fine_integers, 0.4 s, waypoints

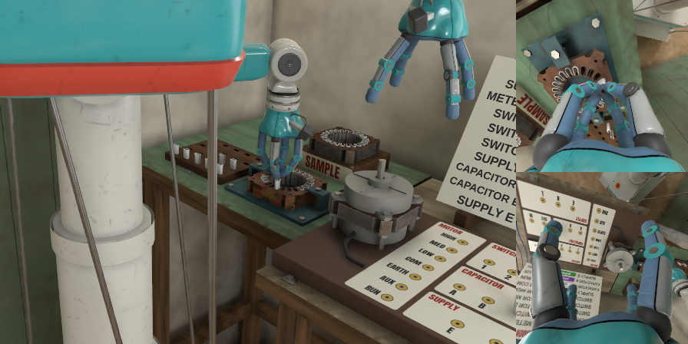R 419 -6 322, 0 0 -100, 0 100 0, 126, tips 0 -73 123, 72 0 123, 0 72 123, -72 0 123. L 343 320 76, 0 0 -100, -57 -82 0, 11, tips 0 13 123, 9 0 123, 0 -11 123, -10 0 123. Base. Camera -24 -689 534, 28 87 -40, 96 -28 6
41881,-579,32208,-39,-31393,2,12610,0,-7257,12321,7237,0,12328,0,7240,12327,-7237,0,12328,34297,32021,7646,-29992,9315,-42,1070,0,1260,12320,944,0,12300,0,-1149,12327,-973,0,12316,0,0,0

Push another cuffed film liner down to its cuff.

41899,-603,32196,-38,-31391,-2,12610,0,-7253,12323,7235,0,12329,0,7235,12329,-7235,0,12329,34314,31921,7253,-31411,420,-30,0,0,489,12328,271,0,12336,0,-351,12357,-286,0,12360,11,3,0
